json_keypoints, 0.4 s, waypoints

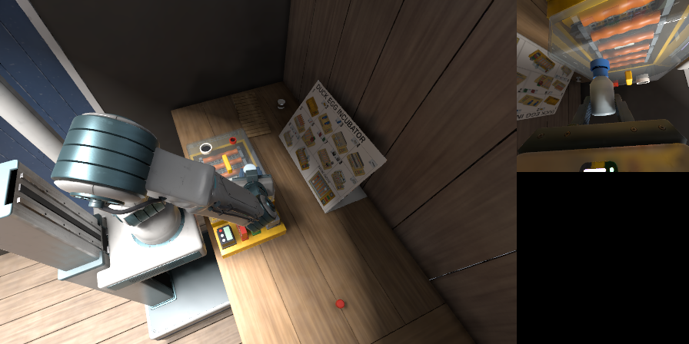R 379 12 223, 23 83 -50, -96 27 0, 40. Base. Camera 234 -402 881, 21 51 -83, 92 -38 0
{"arm": {"points": [351.2, -88.5, 283.2, 407.7, 3.6, 223.0, 349.8, 19.6, 223.1]}, "base": [0.0, 0.0, 0.000]}

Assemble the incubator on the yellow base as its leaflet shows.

{"arm": {"points": [351.0, -88.2, 273.6, 403.2, 4.8, 213.1, 354.4, 18.4, 213.0]}, "base": [0.0, 0.0, 0.001]}
